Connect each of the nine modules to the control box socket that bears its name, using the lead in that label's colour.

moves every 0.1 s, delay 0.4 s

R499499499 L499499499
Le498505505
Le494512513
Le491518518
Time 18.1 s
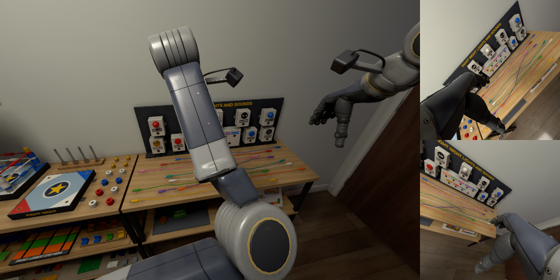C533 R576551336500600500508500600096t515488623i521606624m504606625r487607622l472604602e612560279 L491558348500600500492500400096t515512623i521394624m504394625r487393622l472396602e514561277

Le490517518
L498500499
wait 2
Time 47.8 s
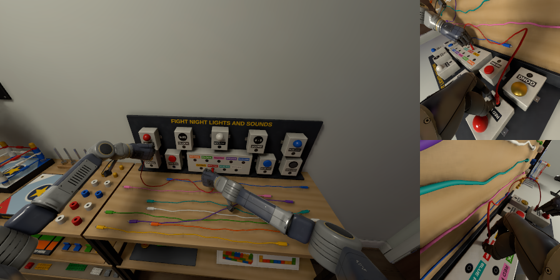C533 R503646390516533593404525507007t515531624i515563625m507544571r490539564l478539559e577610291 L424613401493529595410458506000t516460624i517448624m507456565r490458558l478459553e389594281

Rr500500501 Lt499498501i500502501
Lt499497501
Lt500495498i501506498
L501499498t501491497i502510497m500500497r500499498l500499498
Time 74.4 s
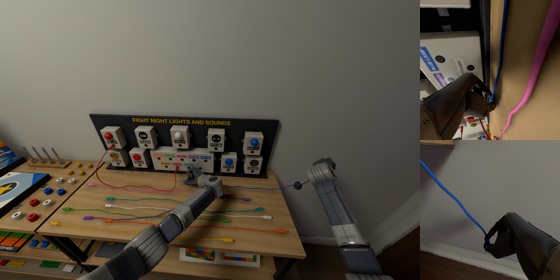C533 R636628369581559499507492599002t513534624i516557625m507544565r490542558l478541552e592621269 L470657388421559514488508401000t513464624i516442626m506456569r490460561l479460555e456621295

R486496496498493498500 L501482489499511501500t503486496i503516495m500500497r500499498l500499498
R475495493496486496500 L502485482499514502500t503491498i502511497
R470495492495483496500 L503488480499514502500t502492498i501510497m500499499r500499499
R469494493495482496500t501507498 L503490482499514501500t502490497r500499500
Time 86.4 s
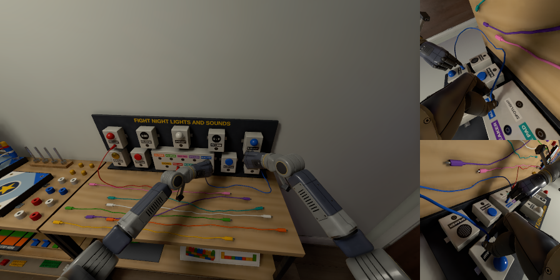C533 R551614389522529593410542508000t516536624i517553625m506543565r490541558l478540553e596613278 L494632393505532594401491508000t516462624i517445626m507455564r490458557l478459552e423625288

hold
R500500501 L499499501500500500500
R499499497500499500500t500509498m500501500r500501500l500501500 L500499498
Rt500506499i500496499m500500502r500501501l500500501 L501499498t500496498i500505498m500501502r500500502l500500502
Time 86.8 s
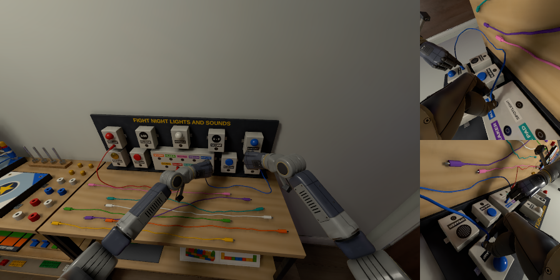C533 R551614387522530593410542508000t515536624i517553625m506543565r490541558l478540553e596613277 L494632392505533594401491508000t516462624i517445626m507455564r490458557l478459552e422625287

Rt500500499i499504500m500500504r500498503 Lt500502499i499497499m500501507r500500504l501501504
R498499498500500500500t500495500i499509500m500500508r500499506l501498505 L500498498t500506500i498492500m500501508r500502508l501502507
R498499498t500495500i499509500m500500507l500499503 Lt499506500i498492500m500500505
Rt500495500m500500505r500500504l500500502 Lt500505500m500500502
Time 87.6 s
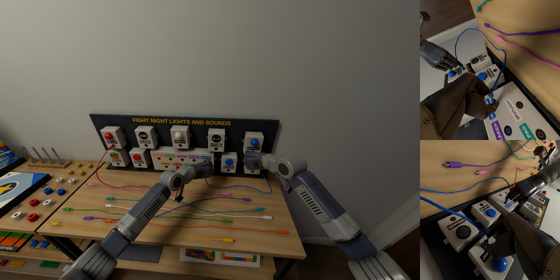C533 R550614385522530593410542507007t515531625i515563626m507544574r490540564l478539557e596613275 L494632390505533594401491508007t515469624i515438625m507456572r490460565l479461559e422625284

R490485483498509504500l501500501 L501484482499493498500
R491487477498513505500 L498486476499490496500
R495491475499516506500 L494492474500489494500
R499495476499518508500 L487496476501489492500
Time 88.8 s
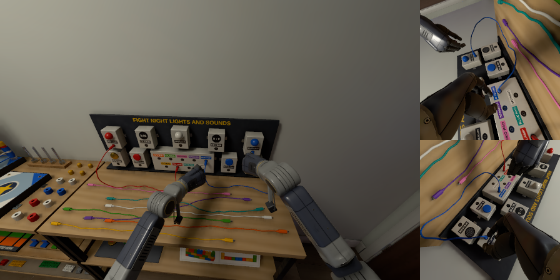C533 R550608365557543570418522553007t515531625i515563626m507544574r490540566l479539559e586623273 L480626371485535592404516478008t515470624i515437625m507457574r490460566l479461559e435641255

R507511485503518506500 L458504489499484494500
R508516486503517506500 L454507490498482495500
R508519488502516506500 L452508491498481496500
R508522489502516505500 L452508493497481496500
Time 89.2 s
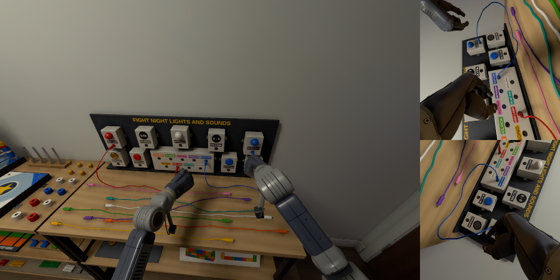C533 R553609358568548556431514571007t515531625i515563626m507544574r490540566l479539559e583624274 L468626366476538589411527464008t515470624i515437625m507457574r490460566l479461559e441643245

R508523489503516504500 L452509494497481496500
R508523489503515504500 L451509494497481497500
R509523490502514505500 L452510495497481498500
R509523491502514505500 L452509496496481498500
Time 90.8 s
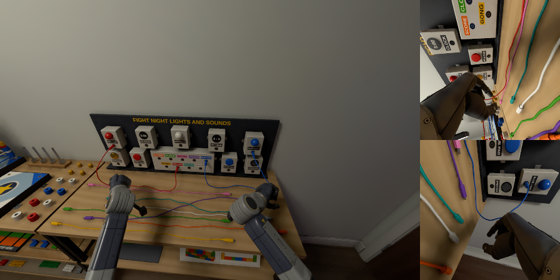C533 R567638343580559498509492599007t515531625i515563626m507544574r490540566l479539559e569636261 L393638358421559514489509401008t515470624i515437625m507457574r490460566l479461559e431640254

hold
L501500499
R501500500
Re503498503
L501499499
hold
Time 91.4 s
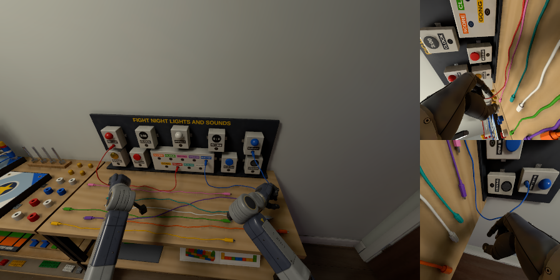C533 R567638343581559497509492599007t515531625i515563626m507544574r490540566l479539559e569636262 L393638358420559513490508401008t515470624i515437625m507457574r490460566l479461559e430640256

hold
B500503500
B500513500
B500527500
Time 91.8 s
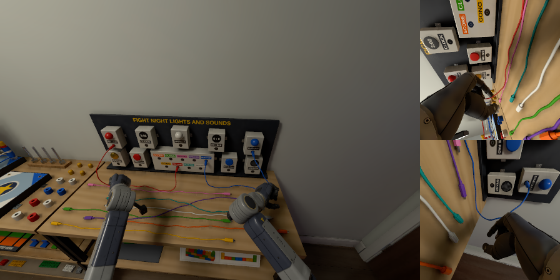C533 R567638344581559497509492599007t515531625i515563626m507544574r490540566l479539559e570635263 L394638358420559513490508401008t515470624i515437625m507457574r490460566l479461559e430640255

B501540500
B501550500
B501556501
B501559501
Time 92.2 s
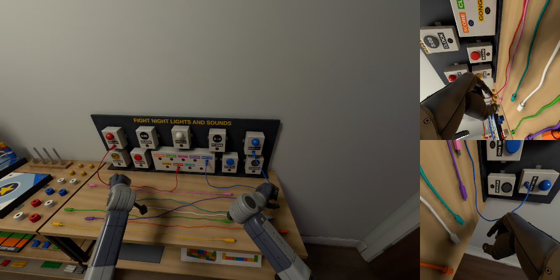C533 R566639344580560497509492599007t515531625i515563626m507544574r490540566l479539559e569635263 L393638358420559513490508401008t515470624i515437625m507457574r490460566l479461559e429640255

B501558500
B501553500
B501545500
B500535500
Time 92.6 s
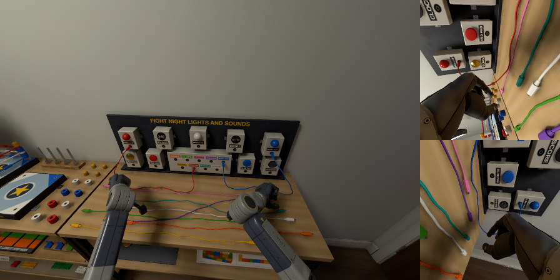C533 R567638344581559497509492599007t515531625i515563626m507544574r490540566l479539559e573635262 L393639358421559513490508401008t515470624i515437625m507457574r490460566l479461559e433640255

B500523500
hold
hold
hold
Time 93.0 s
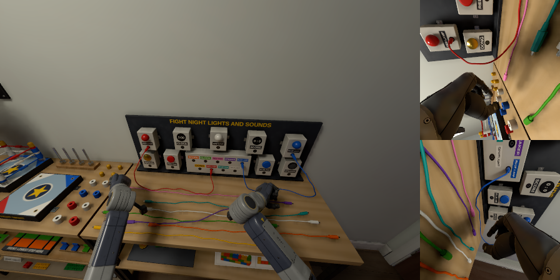C533 R567638343581559497509492599007t515531625i515563626m507544574r490540566l479539559e573635262 L394639358421560513490508401008t515470624i515437625m507457574r490460566l479461559e433640255

hold
hold
hold
hold
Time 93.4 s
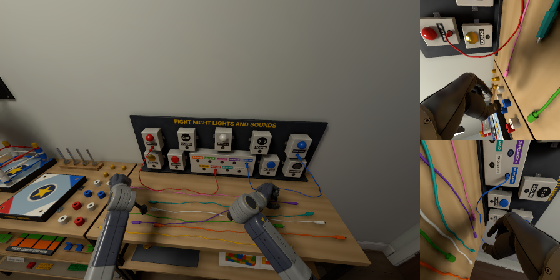C533 R567638343581559497509492599007t515531625i515563626m507544574r490540566l479539559e570636262 L394638358420559513490508401008t515470624i515437625m507457574r490460566l479461559e430640255

hold
hold
R503502511 L503501511
R505506523 L505506523
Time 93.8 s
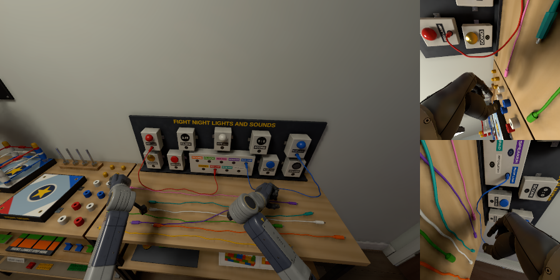C533 R567638343581559497509492599007t515531625i515563626m507544574r490540566l479539559e570635263 L394639358421559513490508401008t515470624i515437625m507457574r490460566l479461559e430640255

R507516532 L507515532
R507524535 L508522535
R507520531500500501500 L507518532
R506512524 L506511524
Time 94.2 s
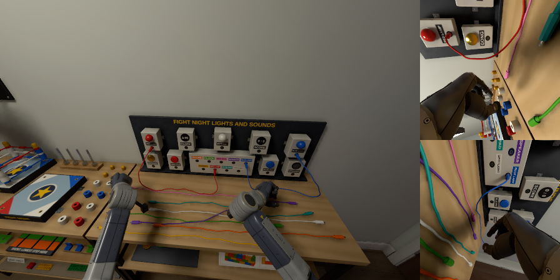C533 R568639347581559497509492599007t515531625i515563626m507544574r490540566l479539559e570635265 L394639362420559513490508401008t515470624i515437625m507457574r490460566l479461559e429639257

R503506513 L504504513
R501501503501500500500
hold
L500499498
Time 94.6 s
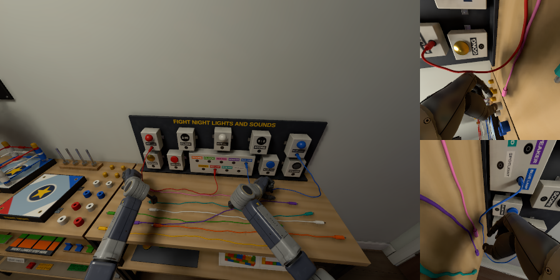C533 R571647361580559496510493599007t515531625i515563626m507544574r490540566l479539559e570631271 L397647376420559513490507401008t515470624i515437625m507457574r490460566l479461559e425635267

R501500499
hold
R500504499500499500500 L500504500
R500512499500497500500 L500513500500501500500
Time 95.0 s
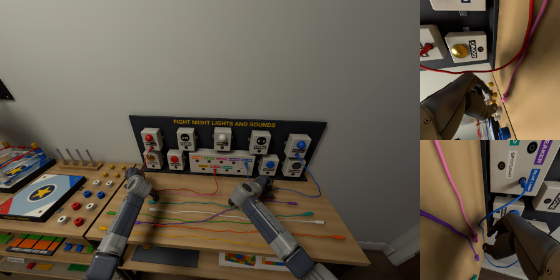C533 R571648363580559497510492599007t515531625i515563626m507544574r490540566l479539559e569630274 L398648378421559513490508401008t515470624i515437625m507457574r490460566l479461559e425634270

R500516499 L501517500
R501514500 L500515499
R501510502 L501510499
R500504505 L500506499
R500501507 L500502499
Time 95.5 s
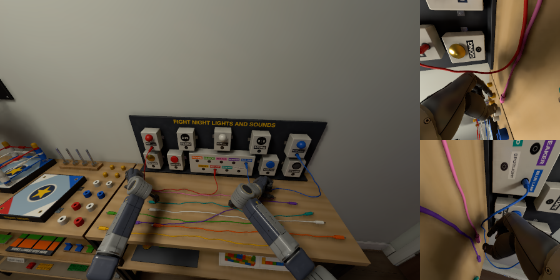C533 R571651363581559498508492599007t515531625i515563626m507544574r490540566l479539559e570630272 L398651378421559514489508401008t515470624i515437625m507457574r490460566l479461559e425635270

R500502506 L500501499
R501503504 L500502499
R501503502 L500503499
R501503500 L500503499
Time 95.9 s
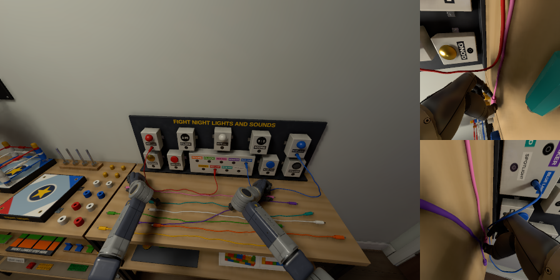C533 R571655365581559499507492599007t515531625i515563626m507544574r490540566l479539559e569630272 L398656378421559514489508401008t515470624i515437625m507457574r490460566l479461559e426635269

Rt503500500 Lt503500501
hold
Rt503505500i500495500 L499502499t503496500i500504500
Ri501494500 Lt503494500
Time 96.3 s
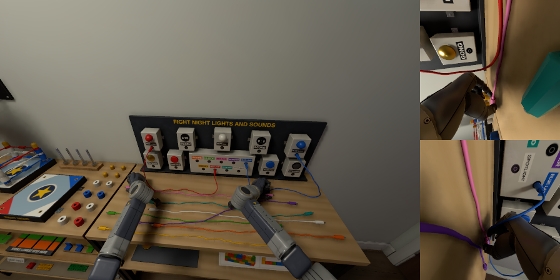C533 R571656367581559499507492599008t512531624i515563626m507544574r490540566l479539559e568629275 L398657379421559514489508401008t513469624i515437625m507457574r490460566l479461559e426635269

Rt503506500i501493500 Li501505500
Rt503506500i501493500 Lt503494500i501505500
Rt503502500i501495499 Lt503496500i501506500
Rt503509498i502489497m500500499r500500499 Lt503494498i501506498
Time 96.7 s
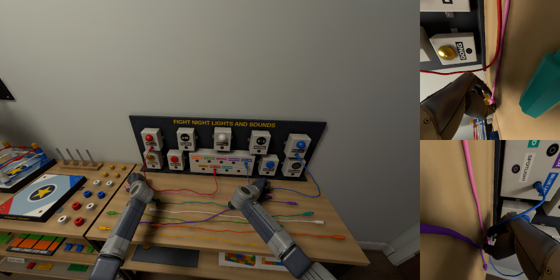C533 R571656367581559499507492599004t512533625i515560626m507544574r490540566l479539559e568629275 L398657379420559514489508401005t512467624i515439626m507457574r490460566l479461559e426635269

Rt504516495i503483494m500500497r500500497l500500498 Lt503487496i502512496m500500498r500499498l500499498
Rt504519494i504480493 Lt504482494i503517493m500500497r500500497l501500497
R500502498500500501500i503481493m500500497r500500497l501500497 Lt504482495m500500497l501500497
Rm500500497r500500497 Lm500500497r500500497l501499497
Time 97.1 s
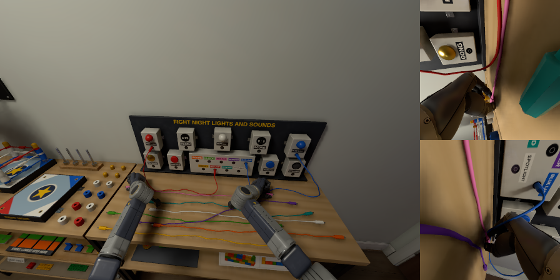C533 R571656367581559499507492599002t513534625i516558627m507544574r490540566l479539559e568629275 L398657379420559514489508401002t512465625i516441626m507457574r490460566l479461559e426635269

Rm500500497r500500497l501501498 Li503517494m500500497r500500497l501500498
Rm500500497r500500497l500500498 Lm500500497l500500498
Lm500500497r500499497l500500498
R500501498500499500500m500500497r500501497l500500498 L500501499499501500500
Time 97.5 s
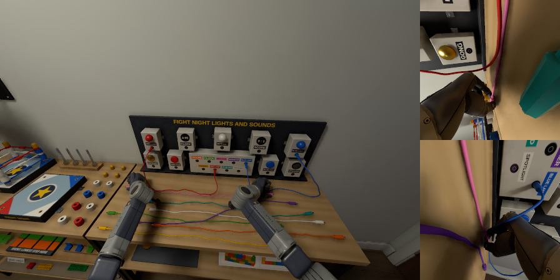C533 R571656367580559499507492599000t513536625i516557627m507544570r490540562l479539556e568630274 L398657379420559514489508401000t513463625i516441626m507456571r490460562l479461556e426635269

R499493498499496500500 L501494498499503501500m500500497r500499497l500499498
R497485496499493500500m500500497r500501498l500501498 L503485496498506502500
R494481489499491499500t503515495i503483494m500500497r500501498e509505487 L505474486497509504500t503485495i502515495m500500497r500499498
R491483479499488499500t502511497i502488496m500501498l500501499e509509478 L506468474496512505500t502490497i501511497m500499498l500499499e497506478
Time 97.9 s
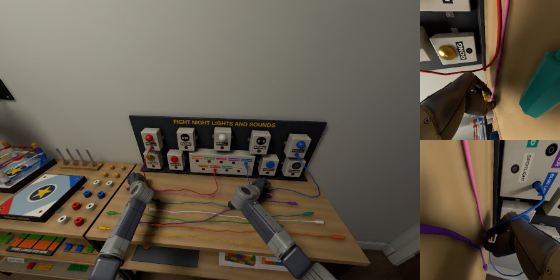C533 R571656367581559500507491599000t513536625i516557627m507544567r490540559l479540554e569630274 L398657379420559514488508401000t513463625i516441626m507456567r490459559l479460553e426635269

R488483471499486499500t503510498i502489497r499501499 L508464465495514505500t502491497i501509497r500498500
R486484468499484499500m500500501r499501500 L509463461495515506500t503489497i502511497r500499500
R484484470498483498500t502511497i502488496r500501501l500500501 L510468463495516507500t503487496i502513496
R483485475498482498500t501513496i502487496 L512474468494517507500t502486495i502514495
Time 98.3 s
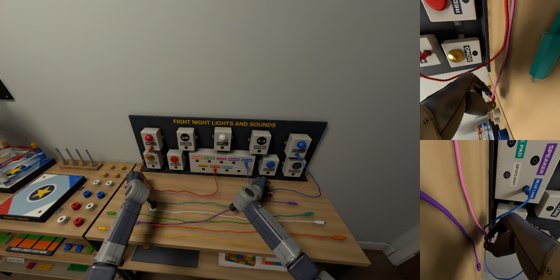C533 R569651364581559508495493600000t513535625i516557627m507544564r490542557l478541552e571631270 L399649374420556520478504403000t513463625i516441626m507456564r490458557l478459552e426636265

R482486484499482499500t501514495i502486495m500501499r500501500l500501500 L514483478494517507500t502484495i502516495
R481488492499483499500t502513496i502487496r500500499l500501499 L517491487494517507500t503483494i503517494
R476489499498482498500t501510497i501489496 L523497493493517507500t503485495i503515495r500499499
R470490503498482498500m500499501l501499500e509496509 L528501495494517507500t502489497i502511497m500500499
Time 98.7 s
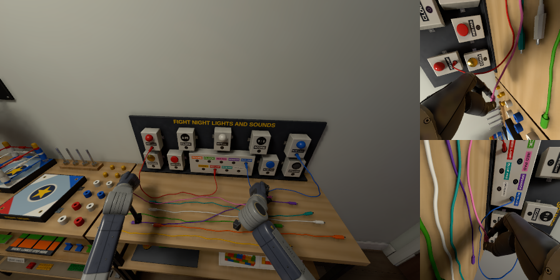C533 R561643352576558529467496594001t514535625i516557627m507544564r490543557l478541552e571639251 L404633359422550537453492412001t514464625i516441626m507455563r490457557l478459551e429641251

R466490505498482499500r500500501l501499501e512493517 L532502497494517506500t502490497i501509497m499500500r499500500
R464491507498482499500e511492521 L533502497494517506500m500500501r500501501l501500501
R463491508499482499500e510490524 L535502498494518507500t502490497
R462492509499482499500t502511497m500500501 L535503498494518507500i502510497m500500501
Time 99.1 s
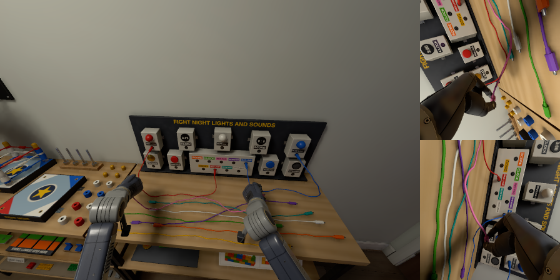C533 R550638351567557547443499582001t514534625i516557627m507545563r490543556l478542551e571639249 L414631355429546553433479429001t514464625i516441627m507455563r490457556l478459551e431641248

R462492510498482499500 L535503499494517507500r500500501
R464492512498482499500t501511497 L535503500494517506500i501510497m500501501
R466493513499482499500t501513496i502487496m500500499 L533503502495517506500e482493515
R469494515499481499500t501514495i502486495r500500499l500501499 L530505504495517507500m500500501e480491518
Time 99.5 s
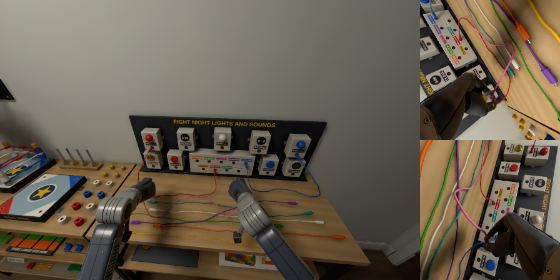C533 R535635355555557561425502566001t514534625i516557626m507544564r490543558l478541552e575636256 L427632355438545565421467448001t514464625i516441626m507455564r490458557l479459552e430641248

R478495519498481499500t502516495i503484495m500501498 L523507510494517507500t502489497i502511497e479488523
R488497524498482499500t502517495i503483494 L515508518494517506500t502490497i502510497m500499499r500500499
R496499526499485500500t502518494i503481493r500501499 L509510528495515505500t502489497i502511497m500500499
R501500527499488500500t503518494 L506511536496512504500t502487496i502513496m500500499l500500499
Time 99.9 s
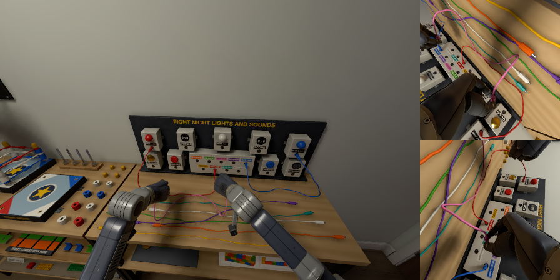C533 R517631362536557574408506540001t513535625i516557627m507544564r490543557l478541552e579628272 L444634357454545577415453476000t514464625i516441626m507456565r490458558l479459552e423638255

R502500525499490500500 L504510540498509503500t502486495i502514495m500500499
R502499523500492500500 L504510540499506502500t502484495i502515494r499499499
R502499522500495500500t503516495i503484494 L504510540499504502500t502483494i502516494m500500499
R502499521500497500500t502511497i502488496 L504510539499503501500t503482494i502517494
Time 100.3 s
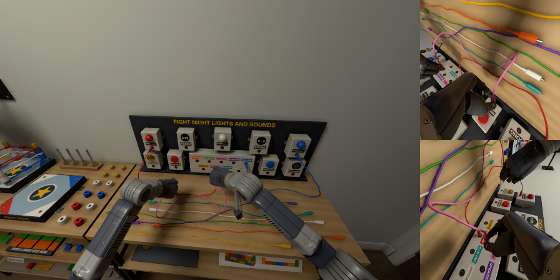C533 R513631372521559578402508520001t513535625i516557627m507545563r490543556l478542551e583620279 L450638366466547581416446497001t514464625i516441627m507455564r490458557l479459552e416633264

R502500518t502510497i502490497r500499500 L502508532500502500500
R502500513m500499501r500499501l501499501e498490509 L502506523
R501499506 L501502512
Rm500499502 Lt503484495i503514495
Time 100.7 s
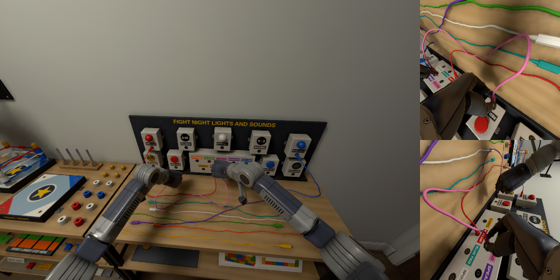C533 R514631383513559579401509510001t513535625i516557627m507545563r490543556l478542551e584612286 L452643384472549583418442506000t513464625i516442626m507455563r490457556l478459551e413624279

Lt503489497i502510497r500500499
L500500498t502490497i501509497r500501500
Lm500500501r500501501l500500501
R501499499
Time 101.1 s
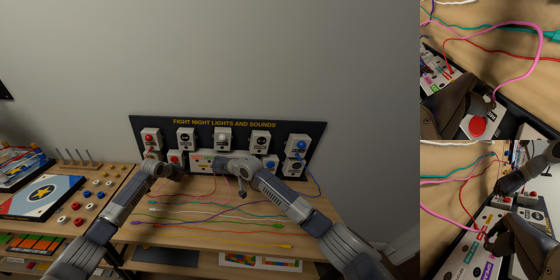C533 R514631388512559579401509509001t513535625i516557627m507544564r490542557l479541552e583608289 L452645393473549583418443507000t514464625i516442626m507455563r490457556l478459551e415619287

Lm500500502r500500501
L500500499
hold
hold
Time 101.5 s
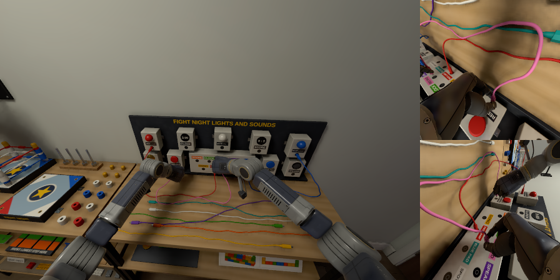C533 R514631388512559580401509509001t513535625i516557627m507544565r490542557l479541552e583608289 L452645393473549583418443507001t514464625i516442626m507455564r490458557l478459552e415619287

hold
R499500501500501500500t502513496i502486495m500500499 L501498501499501500500t501487496i502512496m500500499l501500500
R498500503500502500500t502514496m500501499 L502497503498502500500t501486496i502513496r500500499
R498499503i502486495m500501498r499501499l500501499 L502498504t502486496m500500498r500499499l500500499
R500499503 L502499503
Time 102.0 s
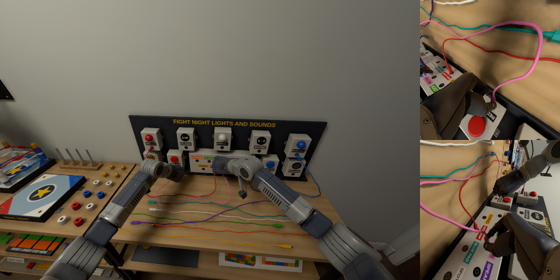C533 R514631388512559580401509509001t513535625i516557627m507544565r490542557l479541552e583608289 L452646393473549583418443507001t514464625i516442626m507455565r490458558l478459552e415619287

R501499503 L501499503r500499499
R501499503r500500499 L501499504r500500499
R500499504 L501500504
R500499504 L502499504
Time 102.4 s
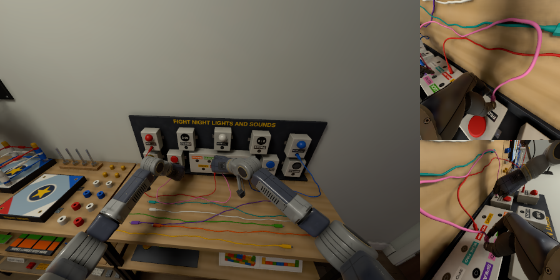C533 R514631390514559579401509511001t513535625i517557627m507545563r490543557l478542551e582608290 L453645395474550582418443509001t514464625i516442626m507455563r490457557l478459551e416617289

R503499505t502516495i502485495 L500498505501500501500t502484494i503515494
R505500506t502518494i502483494 L498498506t501481493i503518493
R504500506501501500500t502521493i503481493 L499499506501500500500t500479492i503520492
R502500505t502523492i503478491 L500499506t501478491i504522491
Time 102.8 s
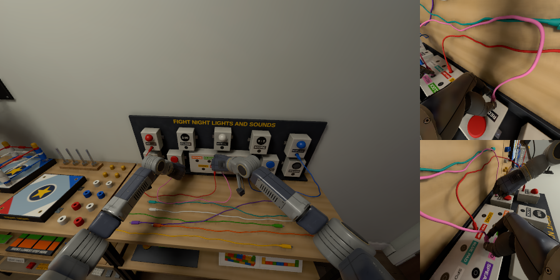C533 R514631392514559579401509511001t514534625i517557626m507545563r490543556l478542551e581607292 L453646397474550582418443509001t515464625i516442626m507455563r490457556l478459551e417616291

R502500505t502525491i502476490 L500499505t501476490i504524490
Rt502526489i500474488 Lt501475490i505525489
Rt503526490
hold
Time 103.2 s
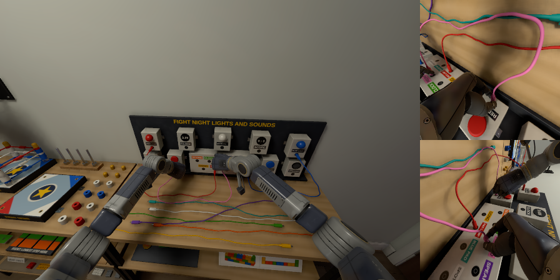C533 R514631393514559579401508511000t515535625i521556627m507545563r490543556l478542551e581607293 L453645398474550583419443509000t515463625i516442626m507455563r490457556l478459551e417616293

Rt505526489
Rt505525490i504475489
R501499501t504524491i503477490 L500499502t500477491i504523490
R500499498500500500500t503520493i503480492 L499499499t500481493i504519493
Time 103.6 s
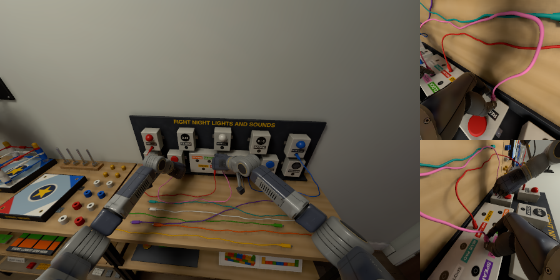C533 R514631394514559579401509511000t513535625i517556627m507545563r490543556l478542551e581607293 L453645399474550583419443509000t515463625i516442626m507455563r490457556l478459551e417616293

Rt501509497i501491497 L499499498500500500500t500492498i501508498
R500500498t500499500i500501500 Lt500501500i497500500
R501499498t500499500i500502500 Lt500502500i497498500
Rt500498500i500503500 Lt501503499i499497499
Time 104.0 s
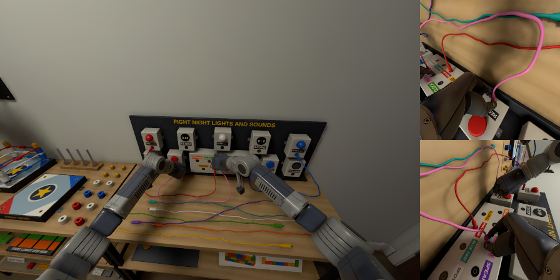C533 R514631393514559579401509511000t514535625i517556627m507545563r490543556l478542551e581607293 L453645398474550583419443509000t515463625i518442626m507455563r490457556l478459551e417616292

Rt501497500i500503500 Lt501503500i499497499
Rt501494500i499507499m500498503r500498503l500498502 Lt500505499i499496499m500500502r500502503l500500501
Rt501498500i499504499m500498505r500497504l501498503 Lt500503500i499498500m500501507r500503504l501502505
Rt501500499m500499507r500498506l501498506 Lm500500505r500502506l501501504
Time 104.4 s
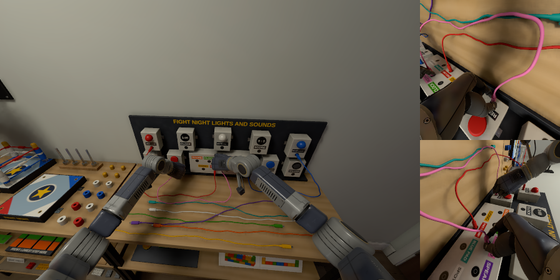C533 R514631392514559579401509511004t513533625i516559627m507545563r490543556l478542551e581607291 L453645397474550583419443509004t515466625i516439626m507455563r490457556l478459551e416616291

Ri500499499m499500506 Li500501500m500500503
Ri500499500m499500504 L500500498t500499500m499500502l500500502
R500502494506499499500i500499500r500500502l500500502 L499502494506504500500r500500502
R500504488514497499500m500500502r500500502l500500502 L498503489513508499500m500500502r500500502l500500502
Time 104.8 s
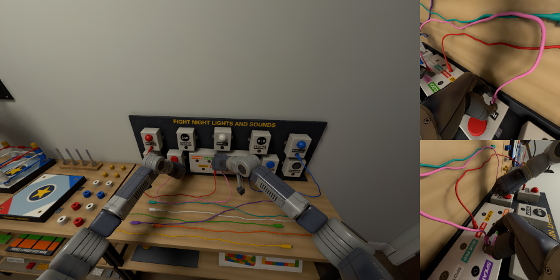C533 R514631392514559579401509511009t514529625i515564626m507543567r490540559l478540554e581607291 L453645397474550583419443509009t515470624i515436626m507456567r490460559l478460554e416616291

R500504484519496498500r500500502 L497504486516510498500m500500502r500500502
R500504484519497498500m500501502r500500502 L497504486516510499500m500500502r500500502l501500502
R500503490513498499500 L498502490511507499500m500500502
R500501496 Lm500500502r500500501e497502493
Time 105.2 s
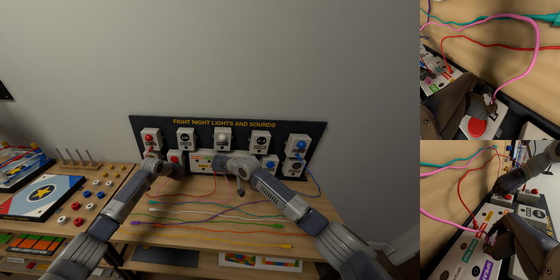C533 R514632390513551585401508510008t515530624i515564626m506543572r490540564l478539558e583611287 L453646395479542588419442509008t515469624i515437626m506456570r490460564l478460557e415621285

L500500500501500500500m500500502l500501501
R500500500500500500500
hold
hold
